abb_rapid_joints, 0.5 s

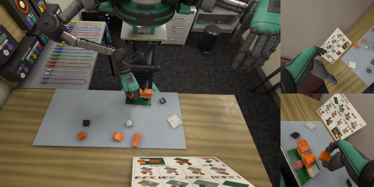R joints 64 48 -89 124 32 -61 56, 399 -46 129, 2 -1 -100, 87 50 1, 26, tips 15 26 124, 23 67 126, 6 67 125, -10 42 56, -22 42 51. L joints 80 61 -37 109 79 -99 25, 458 261 486, 0 0 -100, -97 25 0, 96, tips 15 12 123, 21 -106 124, 4 -106 125, -13 -107 122, -28 -104 102. Torso joints 345. Base. Camera 773 -18 739, -53 1 -85, -3 100 3
T_ROB_R: MoveAbsJ [64.3,48.3,-88.7,124.1,32.0,-61.2,56.5], vmax, fine, tool0;
T_ROB_R: g_MoveTo 26.1;
T_ROB_R: Set_thumb [15.1,25.5,124.1];
T_ROB_R: Set_index [23.1,66.6,125.5];
T_ROB_R: Set_middle [6.4,66.8,124.8];
T_ROB_R: Set_ring [-9.9,41.7,56.4];
T_ROB_R: Set_little [-21.8,41.9,50.9];
T_ROB_L: MoveAbsJ [80.3,60.7,-37.4,109.0,79.4,-99.2,25.5], vmax, fine, tool0;
T_ROB_L: g_MoveTo 96.0;
T_ROB_L: Set_thumb [15.1,12.0,123.1];
T_ROB_L: Set_index [21.1,-105.7,124.2];
T_ROB_L: Set_middle [4.0,-106.2,125.3];
T_ROB_L: Set_ring [-12.5,-106.9,121.6];
T_ROB_L: Set_little [-28.1,-104.4,102.2];
Set_torso [345.4];
Set_base [0.0,0.0,0.0];

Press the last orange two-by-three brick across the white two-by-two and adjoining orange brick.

T_ROB_R: MoveAbsJ [60.6,46.0,-88.1,131.2,22.5,-81.5,79.6], vmax, fine, tool0;
T_ROB_R: g_MoveTo 11.2;
T_ROB_R: Set_thumb [17.2,47.7,117.6];
T_ROB_R: Set_index [21.7,54.8,122.4];
T_ROB_R: Set_middle [6.0,57.1,120.8];
T_ROB_R: Set_ring [-9.9,42.8,55.9];
T_ROB_R: Set_little [-21.3,41.6,51.0];
T_ROB_L: MoveAbsJ [80.5,60.6,-37.3,109.0,79.5,-99.3,25.5], vmax, fine, tool0;
Set_torso [344.4];
